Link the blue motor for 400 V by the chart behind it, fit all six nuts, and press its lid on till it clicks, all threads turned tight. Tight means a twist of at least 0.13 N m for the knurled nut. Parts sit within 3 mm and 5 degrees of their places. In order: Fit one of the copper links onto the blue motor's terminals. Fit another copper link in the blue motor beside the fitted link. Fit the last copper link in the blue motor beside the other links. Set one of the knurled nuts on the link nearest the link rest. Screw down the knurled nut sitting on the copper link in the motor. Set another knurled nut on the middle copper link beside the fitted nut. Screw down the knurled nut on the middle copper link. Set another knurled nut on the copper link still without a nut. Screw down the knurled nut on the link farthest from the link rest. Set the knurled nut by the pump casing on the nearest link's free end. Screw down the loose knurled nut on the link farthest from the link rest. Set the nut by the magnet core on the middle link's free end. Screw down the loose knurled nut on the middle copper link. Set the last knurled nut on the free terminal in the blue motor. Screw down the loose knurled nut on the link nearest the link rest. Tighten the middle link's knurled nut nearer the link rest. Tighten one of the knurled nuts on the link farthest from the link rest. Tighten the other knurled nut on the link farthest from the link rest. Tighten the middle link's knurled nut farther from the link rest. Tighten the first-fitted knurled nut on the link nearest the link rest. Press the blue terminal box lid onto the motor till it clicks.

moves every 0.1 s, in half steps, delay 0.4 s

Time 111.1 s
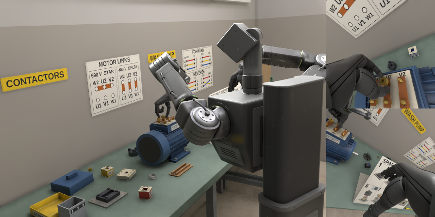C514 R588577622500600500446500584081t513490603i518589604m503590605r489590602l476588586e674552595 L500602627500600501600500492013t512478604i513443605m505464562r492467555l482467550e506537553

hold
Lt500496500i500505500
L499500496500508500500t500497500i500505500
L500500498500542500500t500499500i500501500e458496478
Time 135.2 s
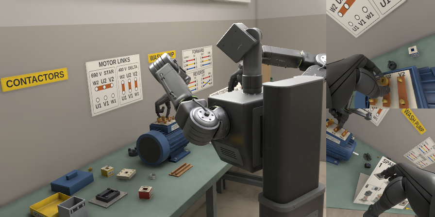C514 R588577622500600500446500584081t513490603i518589604m503590605r489590602l476588586e674552595 L500602627500600501599500489009t513476605i513445606m505464563r492466556l482467550e505538553

L499498496500614500500t500493498i501509498m500500498r500500499l501500499e396500441
L499498496500628500500t500489496i502514496r500500497l501500498e373528434
L497498496502632500500t500488495i502515495m500500497
L497498496502632500500t500488496m500500497l501500498
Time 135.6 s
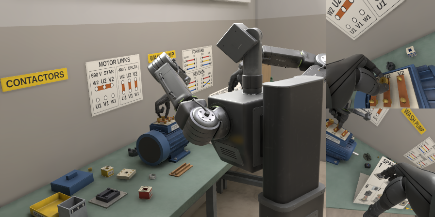C514 R588577622500600500446500584081t513490603i518589604m503590605r489590602l476588586e674552595 L500603627500600500596500471006t513473605i513446605m505464563r492466556l482467550e501536550

L499496496502632500500r500500498l501500498
L500496498502634500500m500500497r500500498
L500496498504634499500r500500498l500500498
L498496498504634499500
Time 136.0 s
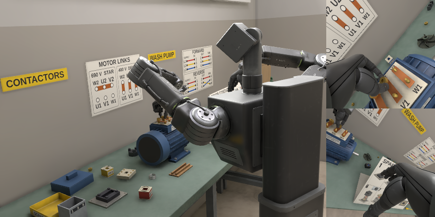C514 R588577622500600500446500584081t513490603i518589604m503590605r489590602l476588586e674552595 L500603627500600499544499410004t513472604i513447605m505464559r492466553l483467548e482540540

L498496498504632499500m500500497r500500498l500500498e478594517
L498498498504632499500
L500498498504632499500e531564562
L502498498502628498500m500499498r500499498l500499499
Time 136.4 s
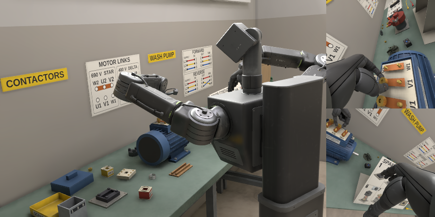C514 R588577621500600500446500584081t513490603i518589604m503590605r489590602l476588586e674552595 L500603627499600499471499404005t512473604i513448605m505464557r492467551l482467546e470553534

L502496498502594498500
hold
hold
hold
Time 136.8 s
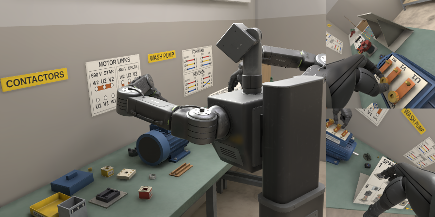C514 R588577621500600500446500584081t513490603i518589604m503590605r489590602l476588586e674552595 L499603628499600500415499447005t514473605i513448605m505463554r492466549l482467544e473565542

Li502512496r499499499l500499499
hold
L501498496t499493498i501506498
Lt499500500i500501500r501501501l500501501e502494502
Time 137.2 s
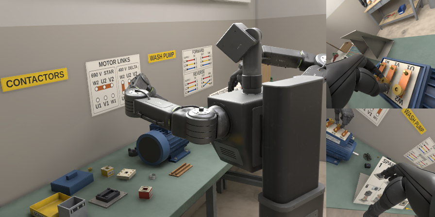C514 R588577621500600500446500584081t513490603i518589604m503590605r489590602l476588586e674552595 L500602628500600500408501460005t514473605i513448605m505462553r492466548l482466544e477567547

L499498496500478500500t500501500i500499500l500501501
L500498498500438500500t500501500i500498500e465468455
L499498496500398500500t500501500i500498500
L499498494502376500500t500502500i500497500
L501498494504368497500t501503500
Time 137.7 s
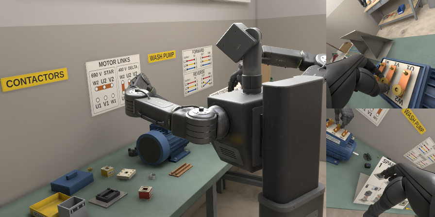C514 R588577622500600500446500584081t513490603i518589604m503590605r489590602l476588586e674552595 L500603628500600500411500455008t514475605i513447605m505462553r492466548l482466544e477566547

L501498496504366497500t500503500i500498500m500500502r500500501l500500501e519390465
L503498495503364495500m500501506l501501503
L501498496504364497500t499500499m500502506r499500504
L499498496502362498500m500500504l500500502e582422532
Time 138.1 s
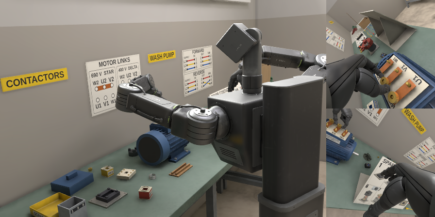C514 R588577621500600500446500584081t513490603i518589604m503590605r489590602l476588586e674552595 L499603627498600499451499413011t514477605i513445605m505462553r492466548l482466544e470556536

L498496498502362500500m500499503l500500501e574464550
L498496500502362502500t499500500m500499503r500500502l500500501
L500496500502362502500m500500502l500500501
L502496498502384502500m500500502r500500502l500500501
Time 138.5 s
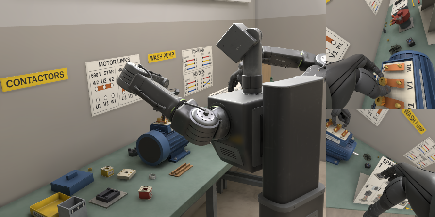C514 R588577621500600500446500584081t513490603i518589604m503590605r489590602l476588586e674552595 L500603627500600499524499403012t513478604i513443605m505464559r492466552l482467547e480538536

L503498495500426502500r500500502l500500501
Ll500500501
Ll500500501
L499498496500496500500
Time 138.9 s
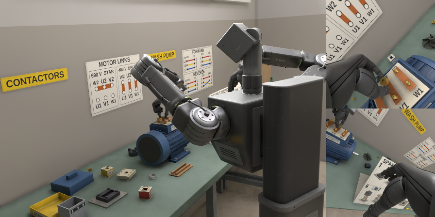C514 R588577622500600500446500584081t513490603i518589604m503590605r489590602l476588586e674552595 L499602627501600501584500446013t513478604i513443605m505463561r492466554l482467548e492537545

Ll501500501
hold
Lt500497500i500503500
Lt500495500i500505500
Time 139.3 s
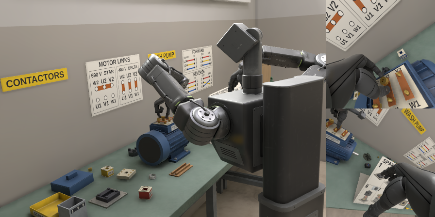C514 R588577621500600500446500584081t513490603i518589604m503590605r489590602l476588586e674552595 L500602627500600501591500459013t513478604i513443605m505463562r492466555l482467549e495538548

Li500505500
Lt500496500i500502500
L500500498500508500500t500496500i500500499
L500500498500544500500t500498499i500505498
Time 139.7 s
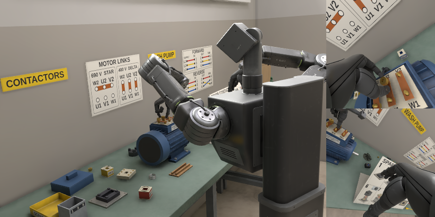C514 R588577622500600500446500584081t513490603i518589604m503590605r489590602l476588586e674552595 L500602627500600501591501460009t513475604i513445606m505463562r492466555l482467550e495538548

L500500498500586500500t500493498i501511497m500500498r500500499l500500499
L497500496500616500500t501489496i502515496m500500497r500500497l500500498e404524439
L497498496500630500500t501488496
L499498496500634500500m500500497l501500498
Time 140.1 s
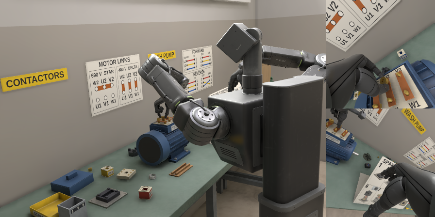C514 R588577622500600500446500584081t513490603i518589604m503590605r489590602l476588586e674552595 L500603628500600500586500449006t512473604i513446605m505463562r492466555l482467550e494538547

L500498498502636500500r500500498l501500498
L500498498502636500500t498490497m500500497r500500498
L498498498504636499500r500500498l500500498
L495498497504636497500e474596514
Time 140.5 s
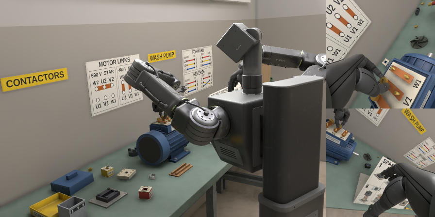C514 R588577621500600500446500584081t513490603i518589604m503590605r489590602l476588586e674552595 L500603627500600499531499405005t515472604i513447606m505463559r492466552l483467547e479542538

L493498497502636498500t495490497m500500498r500500498l500500498
L494498499502636498500e531570562
L496498499501630496500t492491497m500500498r500499498l500499498
L500498498501594496500
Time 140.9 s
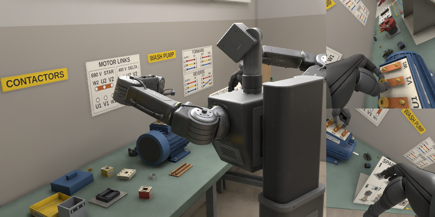C514 R588577621500600500446500584081t513490603i518589604m503590605r489590602l476588586e674552595 L500603627498600499465499406002t518471604i513450605m505463556r492467550l482467545e470556535

L500500498501554496500t490491496m500499498
hold
Lt489491496i503513495r499499499l500499500
hold
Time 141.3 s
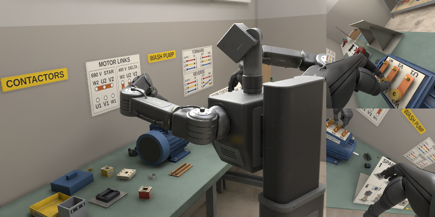C514 R588577621500600500446500584081t513490603i518589604m503590605r489590602l476588586e674552595 L500602627499600501413499451003t520471604i513449605m505463554r492466548l482466543e475566545

hold
L498500498500500500500
hold
hold
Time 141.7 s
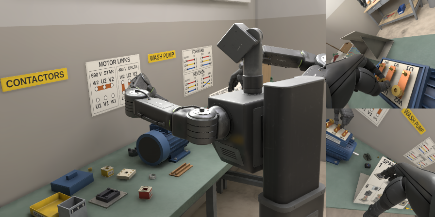C514 R588576621500600500446500584081t513490603i518589604m503590605r489590602l476588586e674552595 L500602627500600501408501460002t519470603i515450605m505462553r491465547l482465543e477567547

hold
L498498502t494495499i500507498
L498498502498500500500t499499500i500501500
Lt500501500i500499500e509490509
L498496502t499502500i500499500
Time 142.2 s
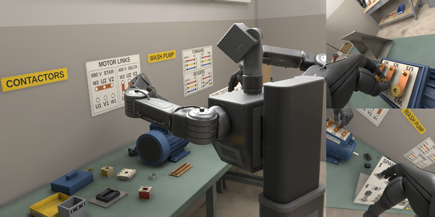C514 R588577621500600500446500584081t513490603i518589604m503590605r489590602l476588586e674552595 L500603627500600502408501460002t518470603i515450605m505462553r491465547l482465543e477567546

L498476500496498501500t498502500i500498500
L500448500496496501500t497503500i500498500
L500410498496482501500t496505500i500495499m500501503r500500501l500500501e516446500
L493384493498468500500t496506501i499495500m500501506r500501503l501502503
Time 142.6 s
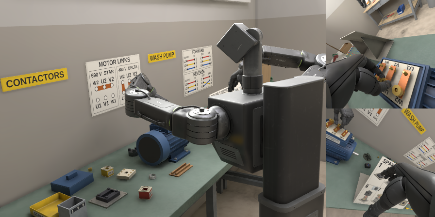C514 R588577622500600500446500584081t513490603i518589604m503590605r489590602l476588586e674552595 L500602628500600501408500461006t521473604i515447605m505462553r491465547l482465543e477566547

L467388481500456500500t496505501m500502506l500502504
L434414467500450500500t496503500i498498500m500501506r500501505l500501502
L405468458500448500500i499499500m500500504l500500501
L388518452500448500500t498501500r500500504l501500501e435502417
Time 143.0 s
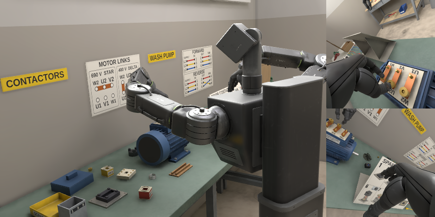C514 R588577622500600500446500584081t513490603i518589604m503590605r489590602l476588586e674552595 L499588628499600499413499451013t516478604i514442605m505463557r491466549l482466545e479559547

L383556451500448500500r500500502e433518417
L383572449500448500500r500500502l500500501e437528416
L385576448500448500500l500500501
L385578448500448500500l500500501
